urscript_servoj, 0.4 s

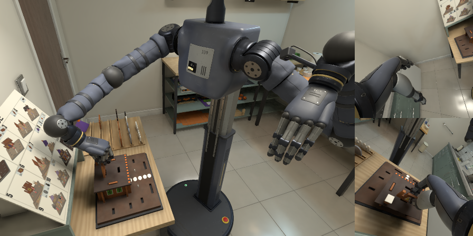R joints 65 9 -71 42 94 -102 -120, 540 -86 166, -1 -1 -100, -88 47 1, 2, tips 14 37 124, 24 53 126, 6 55 125, -10 42 56, -22 42 51. L joints -22 56 73 139 86 -109 17, 288 426 447, 0 0 -100, -100 0 0, 96, tips 15 12 123, 21 -106 124, 4 -106 125, -13 -107 122, -28 -104 102. Torso joints 899. Base. Camera 720 514 731, -58 -61 -54, -73 68 3
servoj([1.1344, 0.1635, -1.2352, 0.7365, 1.6425, -1.7750, -2.1004]) # right
rq_move(249) # right
set_thumb([0.014, 0.037, 0.124]) # right
set_index([0.024, 0.053, 0.126]) # right
set_middle([0.006, 0.055, 0.125]) # right
set_ring([-0.010, 0.042, 0.056]) # right
set_little([-0.022, 0.042, 0.051]) # right
servoj([-0.3834, 0.9833, 1.2706, 2.4292, 1.4994, -1.8952, 0.3045]) # left
rq_move(0) # left
set_thumb([0.015, 0.012, 0.123]) # left
set_index([0.021, -0.106, 0.124]) # left
set_middle([0.004, -0.106, 0.125]) # left
set_ring([-0.013, -0.107, 0.122]) # left
set_little([-0.028, -0.104, 0.102]) # left
set_torso([0.899])
set_base([0.000, 0.000, 0.0000])

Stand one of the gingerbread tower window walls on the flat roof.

servoj([1.1223, 0.1550, -1.2408, 0.7187, 1.6278, -1.7573, -2.0945]) # right
rq_move(255) # right
set_thumb([0.016, 0.050, 0.120]) # right
set_index([0.022, 0.046, 0.123]) # right
set_middle([0.006, 0.049, 0.123]) # right
set_ring([-0.011, 0.042, 0.056]) # right
set_little([-0.021, 0.041, 0.052]) # right
servoj([-0.3834, 0.9829, 1.2707, 2.4287, 1.4992, -1.8952, 0.3037]) # left
set_base([0.000, 0.000, -0.0003])
